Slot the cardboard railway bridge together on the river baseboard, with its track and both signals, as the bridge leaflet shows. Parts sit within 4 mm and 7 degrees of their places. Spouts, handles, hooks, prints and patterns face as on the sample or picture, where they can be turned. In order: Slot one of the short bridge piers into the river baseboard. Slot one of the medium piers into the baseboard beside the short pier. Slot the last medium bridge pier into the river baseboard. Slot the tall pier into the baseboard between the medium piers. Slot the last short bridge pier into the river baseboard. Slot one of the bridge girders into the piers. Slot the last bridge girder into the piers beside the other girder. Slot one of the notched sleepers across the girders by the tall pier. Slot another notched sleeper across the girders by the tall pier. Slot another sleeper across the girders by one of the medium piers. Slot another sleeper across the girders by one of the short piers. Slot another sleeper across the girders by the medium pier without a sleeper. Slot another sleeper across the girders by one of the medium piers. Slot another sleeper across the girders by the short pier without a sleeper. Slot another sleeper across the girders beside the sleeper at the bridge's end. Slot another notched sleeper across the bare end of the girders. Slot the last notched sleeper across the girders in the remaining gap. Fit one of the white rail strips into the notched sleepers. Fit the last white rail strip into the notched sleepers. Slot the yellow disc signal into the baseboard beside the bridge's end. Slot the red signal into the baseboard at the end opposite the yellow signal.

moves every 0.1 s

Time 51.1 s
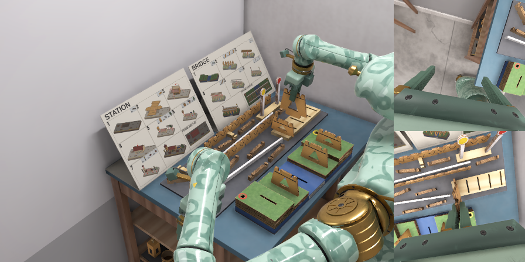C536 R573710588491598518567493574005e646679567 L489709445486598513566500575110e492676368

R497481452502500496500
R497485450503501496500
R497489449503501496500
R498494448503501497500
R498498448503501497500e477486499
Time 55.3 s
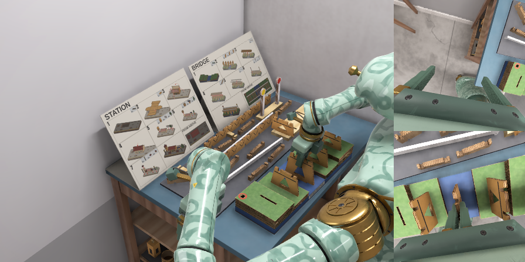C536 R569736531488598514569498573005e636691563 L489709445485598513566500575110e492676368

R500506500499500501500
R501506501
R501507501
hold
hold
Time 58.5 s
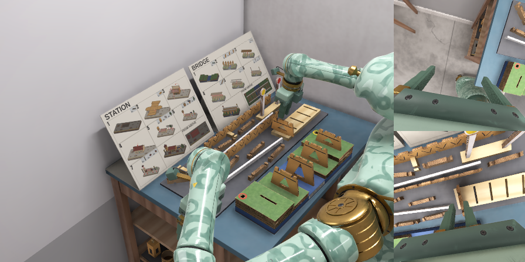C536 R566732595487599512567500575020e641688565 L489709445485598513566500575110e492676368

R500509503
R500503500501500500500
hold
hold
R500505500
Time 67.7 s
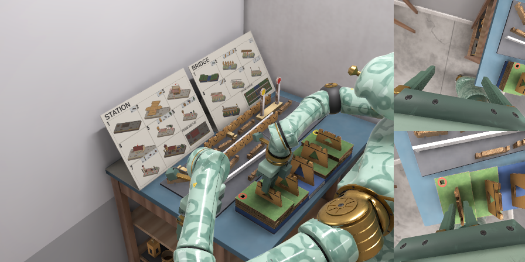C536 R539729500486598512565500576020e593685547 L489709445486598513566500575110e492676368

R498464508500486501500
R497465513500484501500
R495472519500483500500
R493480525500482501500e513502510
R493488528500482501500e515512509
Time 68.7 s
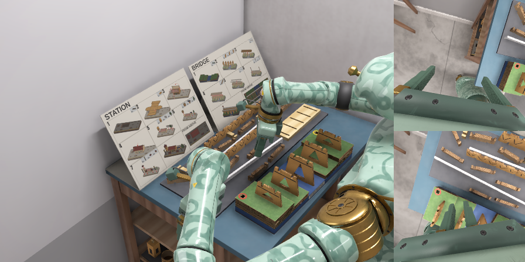C536 R534717525479598500508502600020e605688555 L489709445485598513566500575110e492676368

R493512528500482502500
R493513527500483502500e508522495
R493516528501483502500e506521493
R493519528501483501500e504518492
R494520527501484501500
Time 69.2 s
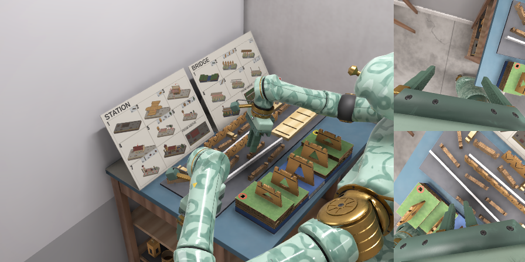C536 R531725540478597493477502597020e609698552 L489709445485598513566500575110e492676368

R494520523500486501500
R496517517500490501500
R497513510501494501500
R499506504501497501500
hold
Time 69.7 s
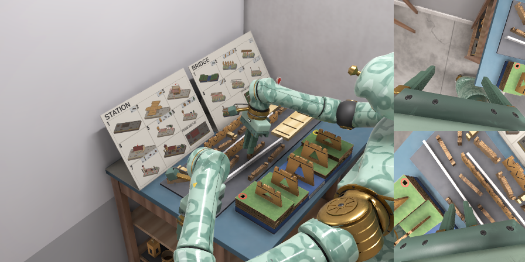C536 R529732547478597490463501593020e609703550 L489709445485598513566500575110e492676368

hold
R500500500
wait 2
B502498500
B506496500
B510493500
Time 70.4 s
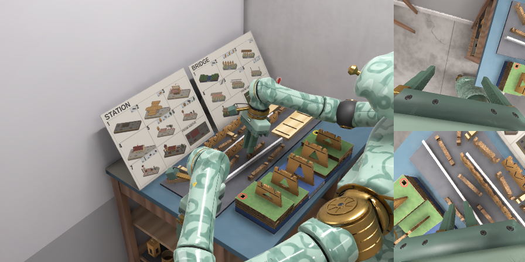C536 R529732548478597490464501593020e609703551 L489709446485598513566500575110e491676370

B514490500
B517487500
B520485500
B522484500
B523483500
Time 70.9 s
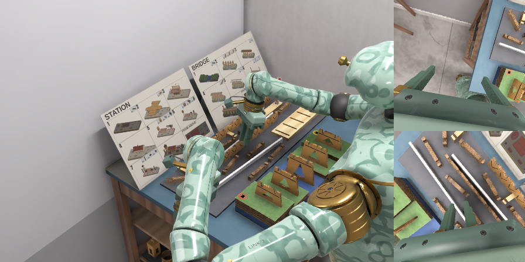C536 R527732560478597490464501593020e607703562 L486709457485598513566500575110e489676381

B524482500
B525481500
B524482500
B523483500
B520485500
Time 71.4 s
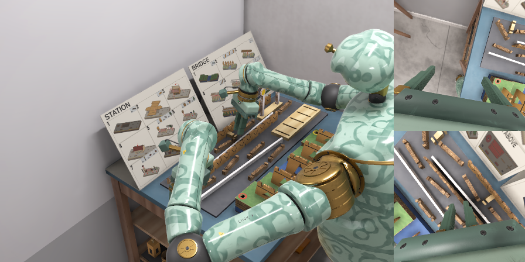C536 R523732575478597490464501593020e603703578 L483709473486598513566500575110e486676396

B517487500
B514490500
B511492500
B507495500
hold
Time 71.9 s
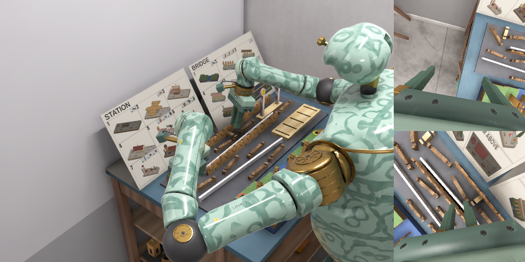C536 R521732584478597490464501593020e601703586 L481710482486598513566500575110e484676405

hold
hold
R500497504500498500500
R498495509500495500500
R497495514500492501500
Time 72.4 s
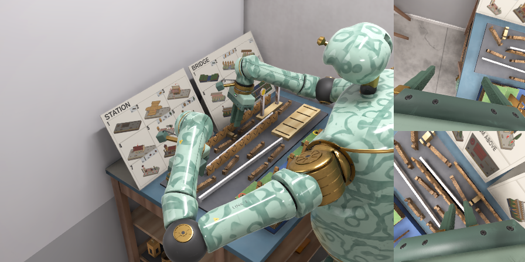C536 R521731585479597489461501592020e601702587 L481709481485598513566500575110e484676405

R496496518500489501500
R496500522500487501500
R495503524501485501500
R495506523501484501500
R495509521501484501500
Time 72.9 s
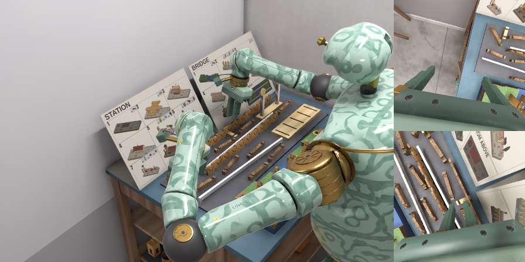C536 R519732597481597484439501579020e597698586 L481709481485598513566500575110e484676405

R497513518501485501500
R498516514500488501500
R499516508500492501500
R499514503501495501500
R500508500
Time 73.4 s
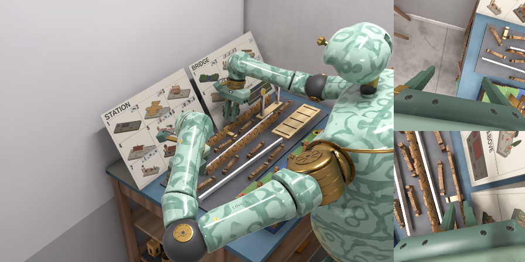C536 R518740603483597481425500566020e593698584 L481709481485598513566500575110e484676405

R501502500
hold
hold
R500505500
R500511501500501499500
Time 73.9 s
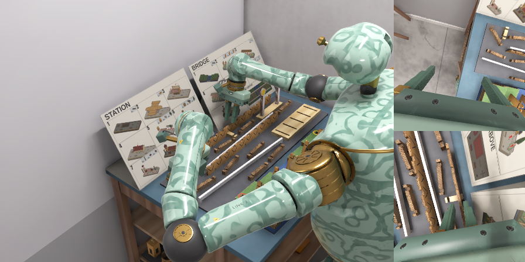C536 R518741603483597481425499566020e593698584 L481709481485598513566500575110e484676405

R500517501
R500519500
R501516499
R501510500
hold
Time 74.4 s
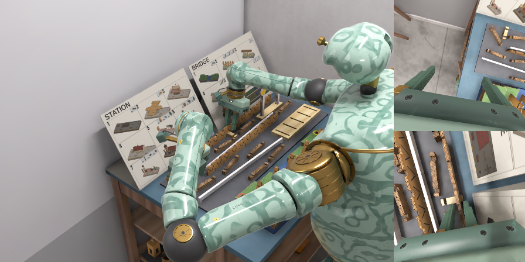C536 R518750603484597481425500566020e592700582 L481709481486598513566500575110e484676405

hold
hold
R500500500500500500480
hold
hold
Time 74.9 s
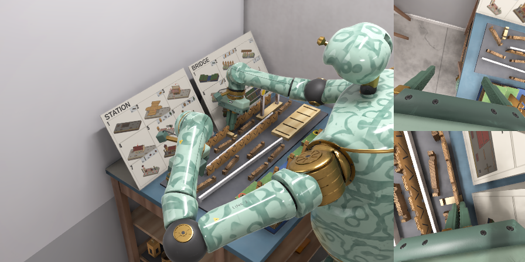C536 R518750603484597481425500566005e592700582 L481709481486598513566500575110e484676405

hold
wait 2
R501493499
R501484499
R500473500
R500464500
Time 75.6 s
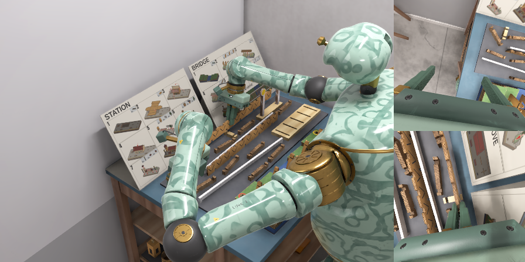C536 R518742603484597481425500566005e592699583 L481709481486598513566500575110e484676405

R500455500
R501450499
R501448499
R502448497
R508456484
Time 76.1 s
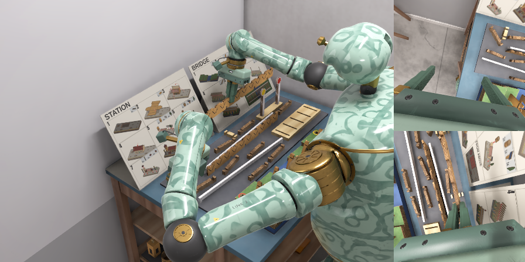C536 R518716602483597482425500566005e591688588 L481709481486598513566500575110e484676405

R515465470500500500500
R521477461
R524485456
R525491452
R525494452498501499500e516502508
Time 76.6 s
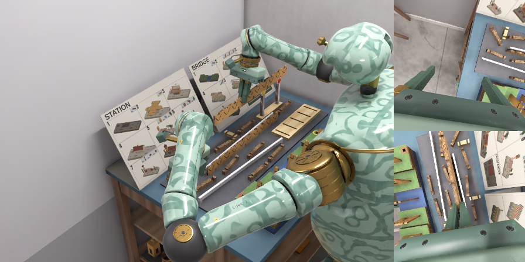C536 R529706580483597483426499567005e602685595 L481709481486598513566500575110e484676405

R525496452e512503505
R525498452
R525499452499500500500
R525500452
R525502452e498501499
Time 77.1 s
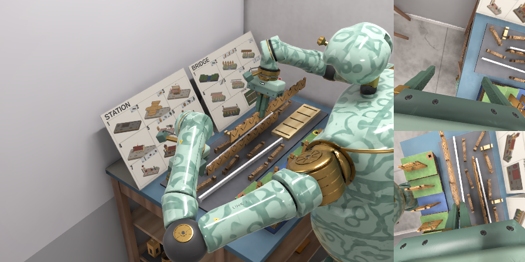C536 R540705555482597482427499568005e606685597 L481709481486598513566500575110e484676405

R524504452499501500500e494502497
R524506452e491502495
R524506452e488501493
R524509453e484503490
R522515456e484507489
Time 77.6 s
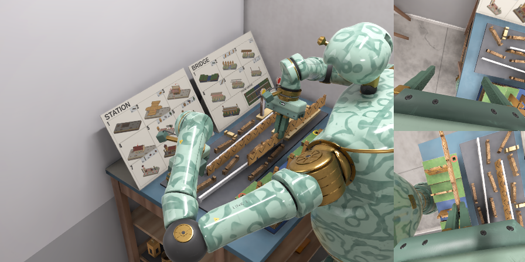C536 R552709530481597482427498569005e601686594 L481709481486598513566500575110e484676405

R516523468e491518488
R509528482499500500500e501527489
R504526492
R502519497
R501509500
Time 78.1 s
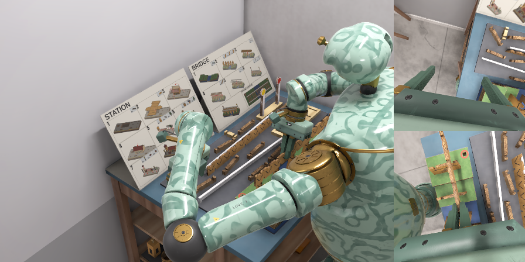C536 R555721523482597482427499569005e600697589 L481709481486598513566500575110e484676405

hold
R500500500
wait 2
R501501500
R501504501
R501506501
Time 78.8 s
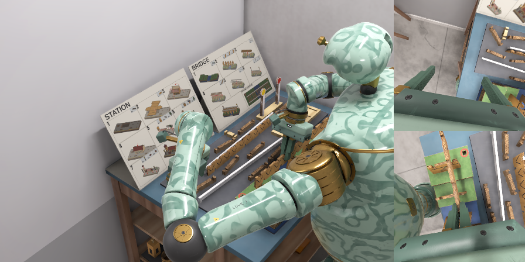C536 R555723523481597482427499569005e601698589 L481709481485598513566500575110e484676405

R501505501
R500505499
R499505498
R499505498
R500505499
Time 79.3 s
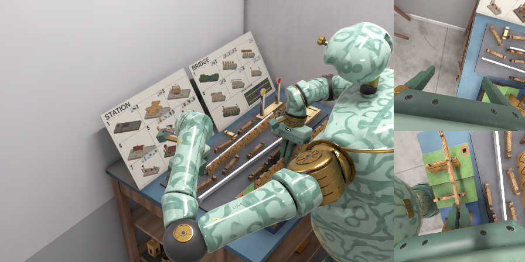C536 R555726523482597482427499569005e602700588 L481709481485598513566500575110e484676405

R499505499
R500505499
R500505499500501500500
R501504500
R500503500
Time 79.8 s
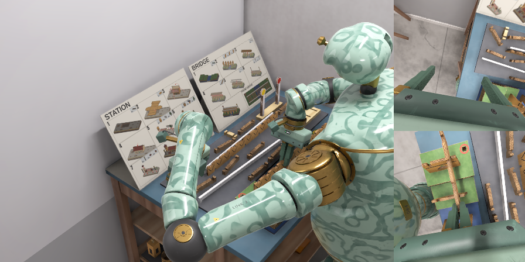C536 R555728523482597482428499569005e603702587 L481709481486598513566500575110e484676405

R499504498
R499505498
R499507498e501509496
R500506500
R501506500
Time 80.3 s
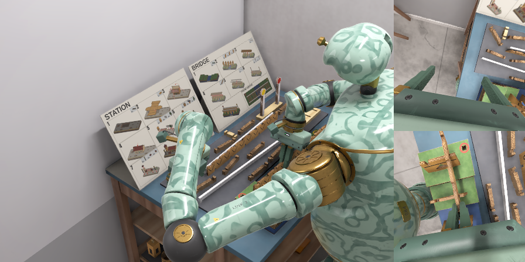C536 R554730523482597482428499569005e603705586 L481709481485598513566500575110e484676405

R501507500
hold
hold
R501503499
R500501499500500500515
R500500499
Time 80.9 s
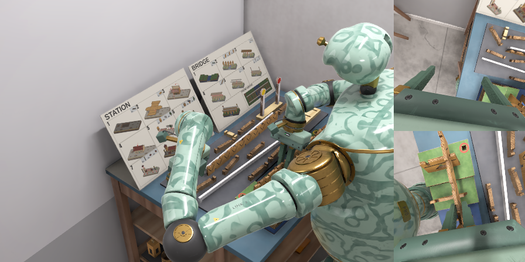C536 R554730523482597483428499569020e603705586 L481710481486598513566500575110e484676405

hold
hold
hold
hold
R500493500
R500486500
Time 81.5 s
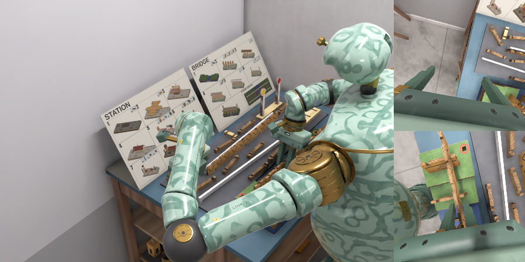C536 R554728523482597482428499569020e603704587 L481709481485598513566500575110e484676405

R499475501
R497470506e489474508
R488478520e501484509
R479492534e512497508
R475504542500499500500e517508505
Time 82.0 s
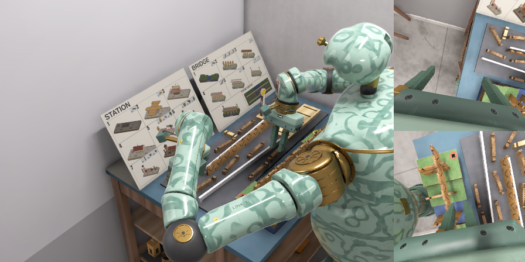C536 R548719533482597482428499569020e602695591 L481709481485598513566500575110e484676405

R475511542e516513501
R475515541e513515498
R476518540e509516495
R479520536
R482519530
